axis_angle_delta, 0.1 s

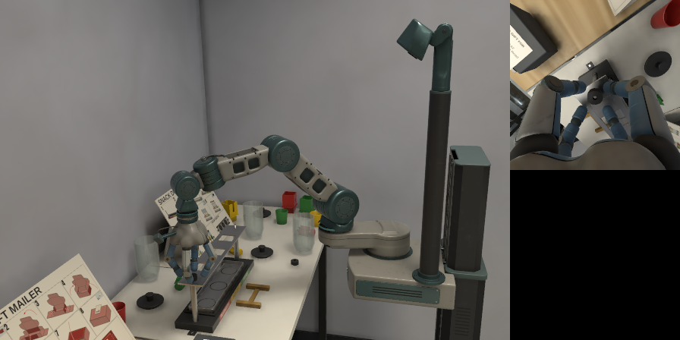R 591 339 184, 0 0 -100, 22 -98 0, 48, tips 0 -34 157, 33 0 157, 0 33 157, -34 0 157. Base. Camera 28 1516 851, 28 -92 -28, -96 -28 -4

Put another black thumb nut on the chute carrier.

position: -0.1 -0.1 2.1; gripper: 4.8; thumb: 0.0 0.0 0.0; index: 0.0 0.0 0.0; middle: 0.0 0.0 0.0; ring: 0.0 0.0 0.0
base: 0.0 0.0 0.0
